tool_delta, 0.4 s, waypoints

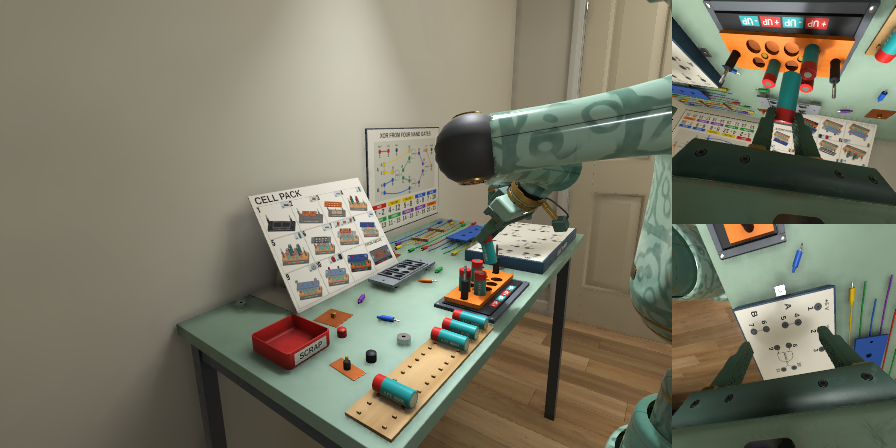R 494 234 1048, 0 100 0, -75 0 67, 92. L 328 227 802, -32 76 57, -83 6 -55, 25. Base. Camera 388, -1 22 97, 100 5 0

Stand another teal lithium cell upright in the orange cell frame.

R500500500 L520456539497474505475 B500500500
